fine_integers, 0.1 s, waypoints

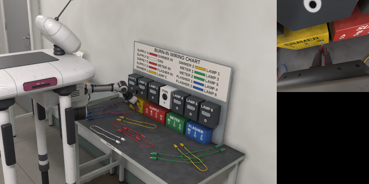R 850 234 50, 57 1 -82, 1 -100 0, 10. Camera -460 -1277 922, 62 70 -35, 76 -65 4
84966,23424,4958,-29888,-181,-9450,974

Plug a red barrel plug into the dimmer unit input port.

87336,23429,4965,-29874,-178,-9480,12
